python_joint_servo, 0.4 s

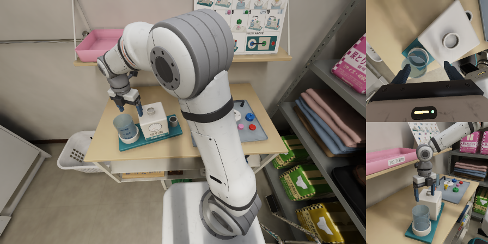R joints -43 22 97 0 60 63, 448 361 972, 0 1 -100, -34 -94 -1, 87. Torso joints 418. Camera -1 146 1443, 62 -3 -78, -5 -100 0
arm.servo_j([-0.749, 0.390, 1.692, 0.003, 1.050, 1.097])
arm.gripper.move(0.087)
torso.move(0.418)

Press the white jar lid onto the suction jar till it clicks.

arm.servo_j([-0.568, 0.283, 1.831, 0.000, 1.023, 0.724])
arm.gripper.move(0.053)
